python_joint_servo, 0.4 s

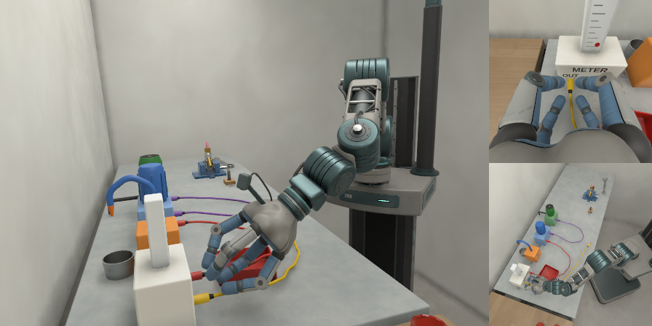R joints -23 9 46 85 39 5 166, 821 -8 81, 65 -49 -59, -76 -31 -57, 35, tips 0 -27 157, 26 0 158, 0 28 157, -27 0 157. Torso joints 582. Base. Camera 1235 365 391, -79 -58 -21, -58 81 -6
arm.servo_j([-0.398, 0.165, 0.811, 1.492, 0.680, 0.090, 2.901])
arm.gripper.move(0.035)
arm.move_thumb(0.000, -0.027, 0.157)
arm.move_index(0.026, 0.000, 0.158)
arm.move_middle(0.000, 0.028, 0.157)
arm.move_ring(-0.027, 0.000, 0.157)
torso.move(0.582)
base.move(0.000, 0.000, 0.000)

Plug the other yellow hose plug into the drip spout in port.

arm.servo_j([-0.427, 0.110, 0.566, 1.649, 0.771, 0.309, 2.944])
arm.gripper.move(0.037)
arm.move_thumb(0.000, -0.028, 0.157)
arm.move_index(0.027, 0.000, 0.158)
arm.move_ring(-0.028, 0.000, 0.157)
base.move(0.000, 0.000, 0.001)
